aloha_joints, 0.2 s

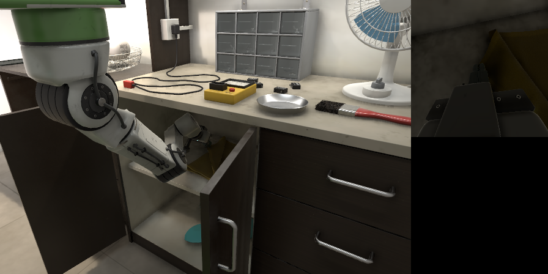R joints 0 39 -48 60 -5 -55 50, 1038 189 439, 71 2 -70, 2 -100 0, 2. Torso joints 77. Camera 49 -480 1018, 75 52 -41, 56 -83 -2
[0.001, 0.676, -0.841, 1.047, -0.092, -0.958, 0.873, 0.02, 0.077]

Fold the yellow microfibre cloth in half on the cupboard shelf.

[0.023, 0.677, -0.834, 1.078, -0.073, -0.982, 0.838, 0.00, 0.077]
